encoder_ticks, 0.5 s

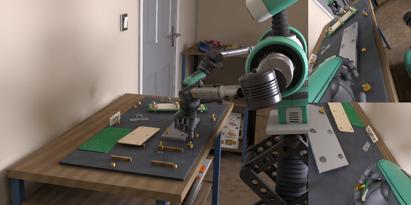R joints 43 84 -44 134 71 -50 15, 413 -213 74, 0 0 -100, 80 60 0, 5, tips 18 32 107, 18 60 109, 6 45 63, -10 42 57, -22 41 51. L joints 35 91 -45 138 95 -43 -31, 331 191 43, 0 0 -100, -34 94 0, 21, tips 16 -22 107, 17 -71 108, 6 -44 74, -10 -40 66, -21 -39 59. Torso joints 228. Base. Camera -3 1742 600, 28 -92 -26, -96 -29 1
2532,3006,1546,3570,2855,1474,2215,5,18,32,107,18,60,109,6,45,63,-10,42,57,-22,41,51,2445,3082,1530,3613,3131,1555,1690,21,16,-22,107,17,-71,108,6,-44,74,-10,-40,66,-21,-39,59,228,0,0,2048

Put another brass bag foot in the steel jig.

2606,2723,1458,3483,2743,1347,2169,0,18,36,104,19,52,105,6,45,63,-10,42,57,-21,42,51,2444,3081,1530,3612,3130,1556,1690,21,16,-22,107,17,-71,108,6,-44,74,-10,-40,66,-21,-39,59,229,0,0,2048
